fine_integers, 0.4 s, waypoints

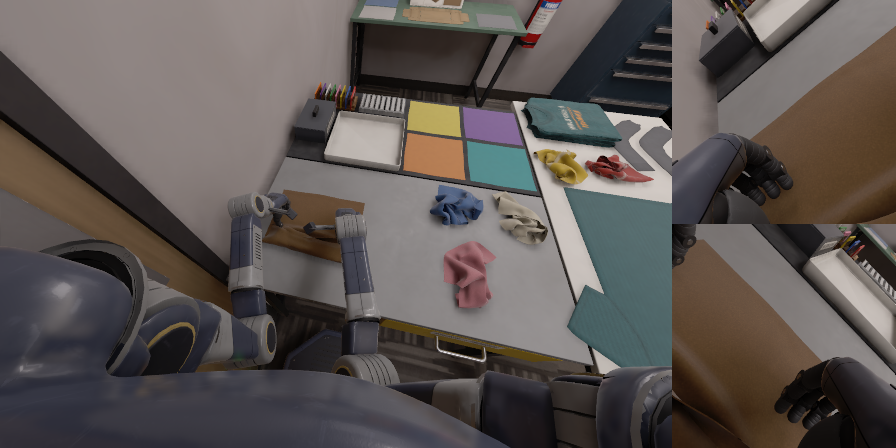R 483 77 788, 0 0 -100, 98 21 0, 42, tips 15 18 125, 21 75 126, 4 75 126, -13 76 122, -27 77 110. L 497 287 791, 0 0 -100, -100 0 0, 41, tips 15 -19 124, 21 -75 125, 4 -76 126, -13 -76 122, -27 -77 109. Base. Head 12 58. Camera 100 15 1462, 52 11 -85, 21 -98 0
48325,7662,78843,-19779,-24407,57,4188,1490,1834,12460,2128,7532,12576,396,7511,12559,-1257,7595,12152,-2743,7713,10960,49737,28687,79083,22244,-22182,-47,4146,1498,-1886,12434,2105,-7509,12532,390,-7554,12551,-1260,-7553,12161,-2742,-7728,10910,0,0,0,2090,10120

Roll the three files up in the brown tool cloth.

49185,7688,80166,-19780,-24410,36,4158,1501,1816,12451,2131,7544,12582,423,7557,12541,-1254,7601,12149,-2737,7733,10959,50555,28664,80264,22264,-22216,6,4147,1502,-1888,12443,2092,-7562,12575,391,-7560,12547,-1257,-7559,12157,-2755,-7656,10960,58,1,0,2077,10111
